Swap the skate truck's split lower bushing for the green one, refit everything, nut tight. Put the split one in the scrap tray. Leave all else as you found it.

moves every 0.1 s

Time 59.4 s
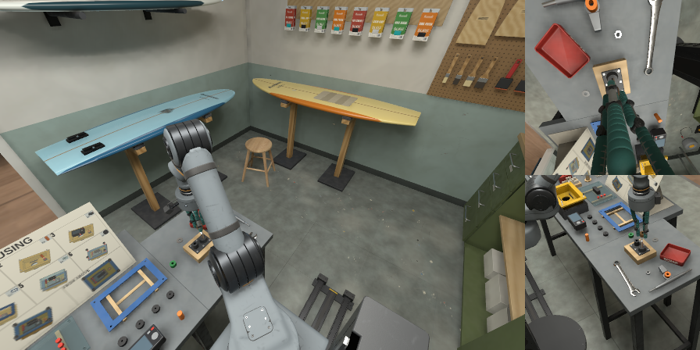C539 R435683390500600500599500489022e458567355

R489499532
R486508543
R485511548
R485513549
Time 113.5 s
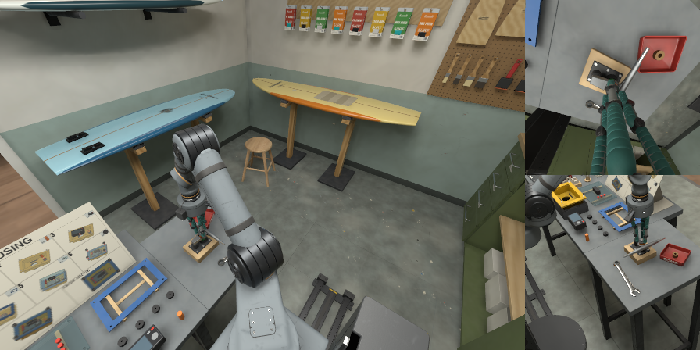C539 R436690388500600500436500577024e461571358

R500500500500444500500
R500500500500465500500
R500500500
hold
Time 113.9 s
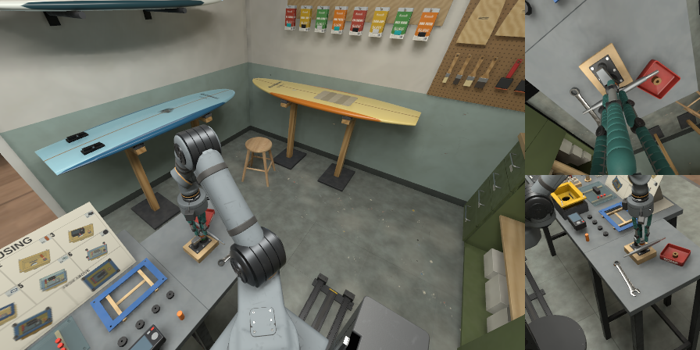C539 R436690388500600500410500544024e461572358

R500500500500500500500
hold
hold
R500500500500502500485
R500500500500503500500
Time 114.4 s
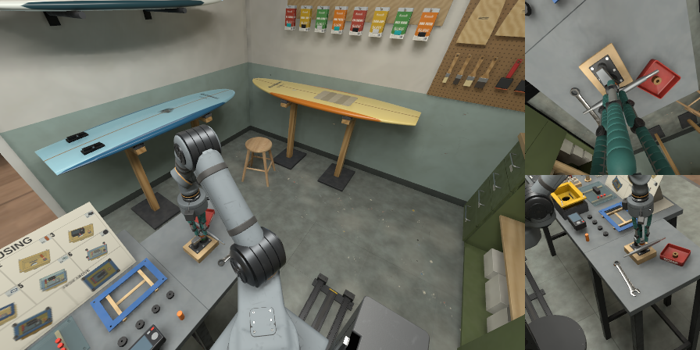C539 R436690388500600500411500545022e461572358

R500500500500505500500
R500500500500509500500
R500500500500518500500
R500500500500528500500
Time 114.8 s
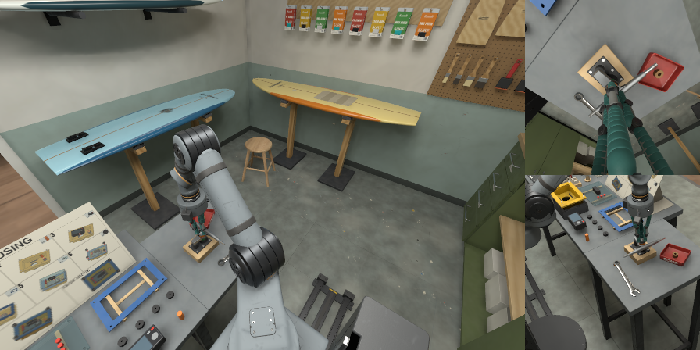C539 R436690388500600500422500563016e461572358

R501500500500541500500
R501500500500553500500e500500500
R501500500500559500500
R501500500499560500500
